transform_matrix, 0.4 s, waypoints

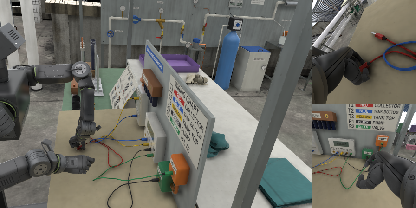R 373 -308 190, 29 60 -74, 96 -20 21, 15, tips 14 20 91, 14 59 91, 6 36 62, -8 34 55, -18 33 50. L 352 37 -1, 10 0 -100, 67 -74 6, 4, tips 15 -26 91, 15 -48 92, 6 -38 53, -8 -35 47, -18 -35 42. Base. Camera 377 -1122 879, 27 85 -46, 96 -25 10
right matrix: 0.027 0.957 0.288 0.373 0.772 -0.204 0.603 -0.308 0.636 0.206 -0.744 0.190; gripper: 0.015; thumb: 0.014 0.020 0.091; index: 0.014 0.059 0.091; middle: 0.006 0.036 0.062; ring: -0.008 0.034 0.055; little: -0.018 0.033 0.050
left matrix: 0.740 0.666 0.098 0.352 0.669 -0.743 0.001 0.037 0.073 0.065 -0.995 -0.001; gripper: 0.004; thumb: 0.015 -0.026 0.091; index: 0.015 -0.048 0.092; middle: 0.006 -0.038 0.053; ring: -0.008 -0.035 0.047; little: -0.018 -0.035 0.042
base: 0.000 0.000 0.000

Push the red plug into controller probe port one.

right matrix: 0.028 0.957 0.288 0.373 0.772 -0.203 0.602 -0.309 0.635 0.206 -0.745 0.190; index: 0.014 0.059 0.092; middle: 0.006 0.036 0.061
left matrix: 0.740 0.666 0.098 0.352 0.669 -0.743 0.001 0.037 0.074 0.065 -0.995 -0.001; gripper: 0.009; thumb: 0.015 -0.023 0.089; index: 0.015 -0.051 0.092; ring: -0.008 -0.036 0.047; little: -0.018 -0.036 0.042
